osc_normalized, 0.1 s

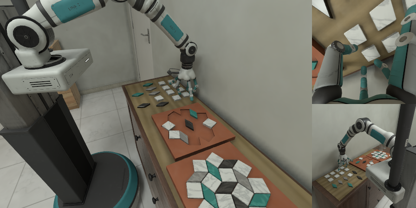R 672 182 854, -1 -1 -100, 92 39 -2, 59, tips 0 -38 146, 113 -37 129, 22 30 147, -22 30 147, -113 -37 129. Base. Camera 486 -600 1315, 0 82 -57, 100 -4 -6

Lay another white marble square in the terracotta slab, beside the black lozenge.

[0.019, 0.038, -0.026, -0.001, -0.009, -0.017, 0.26, 0.000, 0.000, 0.000, 0.000, 0.000, 0.000, 0.000, 0.000, 0.000, 0.000, 0.000, 0.000, 0.000, 0.000, 0.000, 0.000, 0.000, 0.000]
